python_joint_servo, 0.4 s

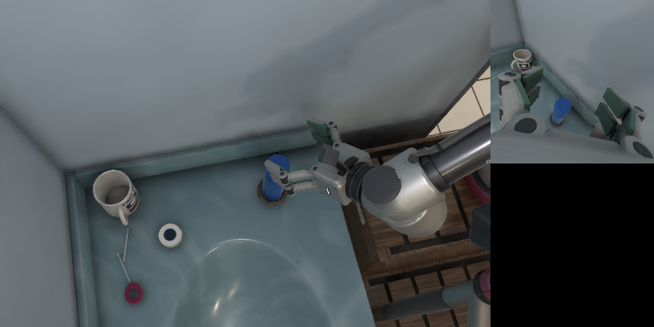R joints -103 8 117 108 -55 114, 321 417 294, 69 49 -53, 58 -82 -1, 101. Camera 13 585 1122, 34 -9 -94, -21 -98 2
arm.servo_j([-1.799, 0.137, 2.048, 1.880, -0.962, 1.985])
arm.gripper.move(0.101)

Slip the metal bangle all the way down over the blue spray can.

finish()
